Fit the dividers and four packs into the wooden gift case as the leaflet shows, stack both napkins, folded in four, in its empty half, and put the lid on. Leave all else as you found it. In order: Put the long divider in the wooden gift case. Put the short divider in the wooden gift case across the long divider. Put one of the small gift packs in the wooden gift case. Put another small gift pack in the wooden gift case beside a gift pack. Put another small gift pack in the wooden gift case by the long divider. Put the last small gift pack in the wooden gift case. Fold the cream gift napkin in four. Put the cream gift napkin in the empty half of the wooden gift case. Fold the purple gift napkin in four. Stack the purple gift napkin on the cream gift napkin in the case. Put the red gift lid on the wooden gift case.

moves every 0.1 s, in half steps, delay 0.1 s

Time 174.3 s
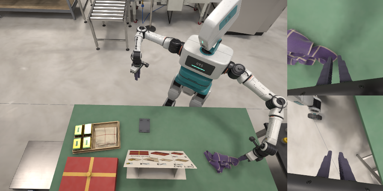C558 R492764459500600500447500415022e500701533 L684794299495600498590505543027e718709368

hold
hold
hold
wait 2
L498504500500510500500
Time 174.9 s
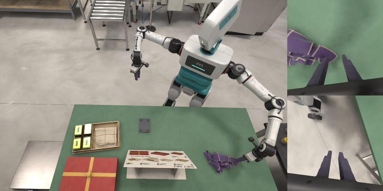C558 R492764459500600500447500415022e500701533 L684793299499600500590501543044e715709366

L494506500500520500497
L490508498500528500500
L490508498500532500500
L490510500500534500500
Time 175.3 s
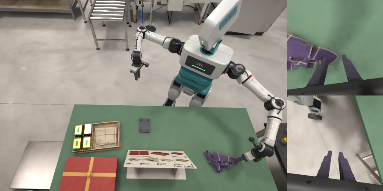C558 R492764459500600500447500415022e500701533 L683794299499600500595501530044e714710366

L490510500500534500500
L490510500500532500500
L490508500500532500500
L490508500500528500500
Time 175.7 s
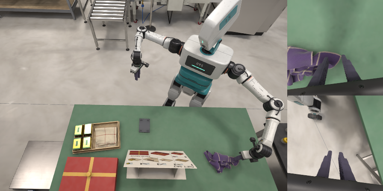C558 R492764459500600500447500415022e500701533 L681796299499600500600501505041e713711365

L492506500500520500500
L496502500500510500500
L500500500
hold
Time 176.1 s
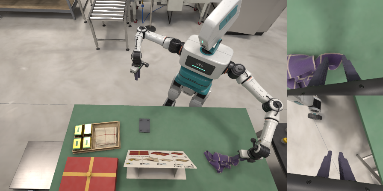C558 R492764459500600500447500415022e500701533 L679798299499600500599501489041e712712364

hold
L500514500
L500526500
L500526500
L500522500
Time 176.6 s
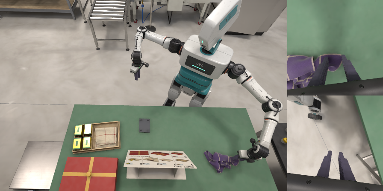C558 R492764459500600500447500415022e500701533 L680800299499600500599501489041e711713364

L500518500
L500514500
L500512500498502500497
L500512500500502500508
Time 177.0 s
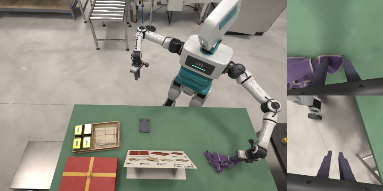C558 R492764459500600500447500415022e500701533 L680803299499600500599501489041e710714364

hold
hold
hold
hold
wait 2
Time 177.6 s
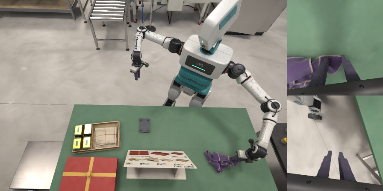C558 R492764459500600500447500415022e500701533 L680803299500600500599500489040e710714364

L498510500
L498508500
L498508500500502500500
hold
L498506500500502502493
hold
L498506500500502500490
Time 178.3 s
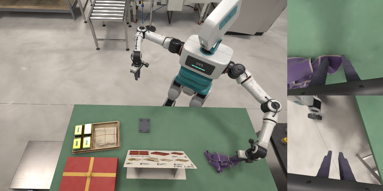C558 R492764459500600500447500415022e500701533 L680803299499600500599501488040e711714364

L498508500500504500490
L498506500500504500490
hold
L498508500500502500490
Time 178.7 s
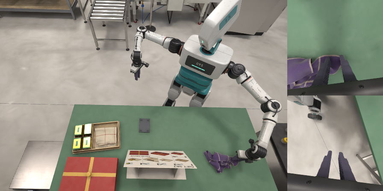C558 R492764459500600500447500415022e500701533 L680803299500600500599500486030e711714364

hold
L500506500500502500490
L500506500502502500490
L502506500502502500493
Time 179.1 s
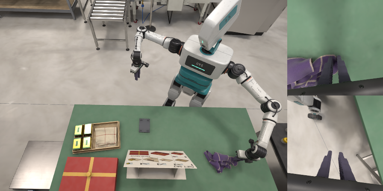C558 R492764459500600500447500415022e500701533 L679803299500600500599500485011e710714364

L502508500500502500494
hold
L500506502
L500506502500502500500
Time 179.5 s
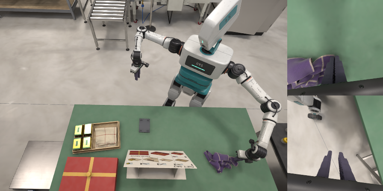C558 R492764459500600500447500415022e500701533 L679803299499600500599500485003e710714364

hold
hold
L490486508502494500500
L478470518502490500500
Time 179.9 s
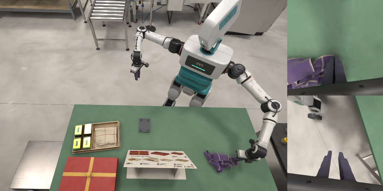C558 R492764459500600500447500415022e500701533 L679803299500600500599500484002e711714364

L468450523500486500500
L461436529500482498500
L459430529500480500500
L457432531502480500500
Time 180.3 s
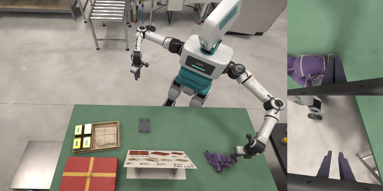C558 R492764459500600500447500415022e500701533 L671791305500600500600500496002e713710365

L459428533500478502500
L459422533498476502500
L461416535496474504500
L461412537496474508500
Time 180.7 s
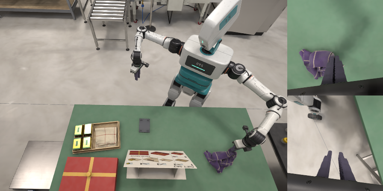C558 R492764459500600500447500415022e500701533 L662774312499600498599501514002e716706367

L463410537494472510500
L463408537492472508500
L463406539492472508500
L463406537494472508500
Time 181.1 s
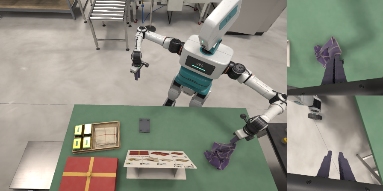C558 R492764459500600500447500415022e500701533 L654754320494599490594509534002e719703369

L463408537494472508500
L463408537492472508500e482476488
L463408537492472508500e478472484
L463406537492472508500
